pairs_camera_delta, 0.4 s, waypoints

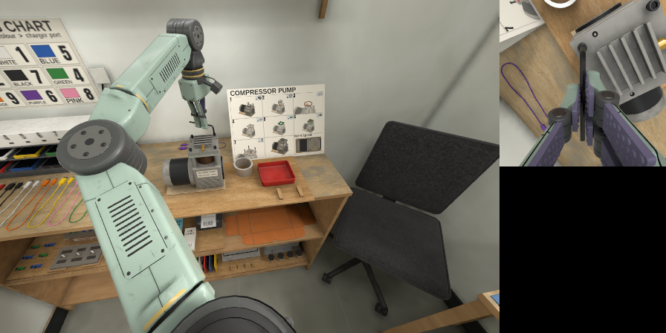R -160 -149 646, 0 74 67, -37 63 -69, 4. Base. Head -11 42. Camera 554, 0 -74 -67

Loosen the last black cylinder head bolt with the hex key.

position x=-2 y=+12 z=-13 rotation rx=+0.1 ry=-18.1 rz=-16.6 grip=-4 | base forward=+0 left=+0 turn_left=+0.0
